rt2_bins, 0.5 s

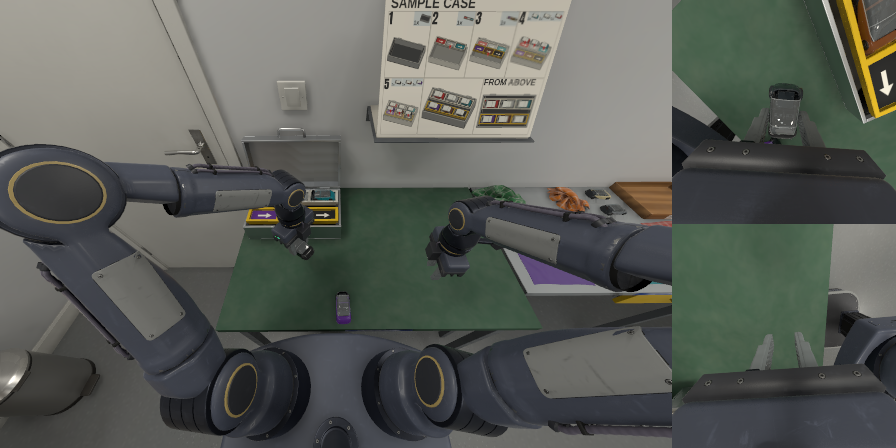R 319 -262 157, 0 0 -100, -100 0 0, 30. L 404 110 144, 0 0 -100, 81 -59 0, 42. Base. Head 0 52. Camera 47 0 706, 61 0 -79, 0 -100 0

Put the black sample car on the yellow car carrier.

0 128 128 128 128 128 128 185 169 107 131 129 128 187 172 128 128 128 128 128
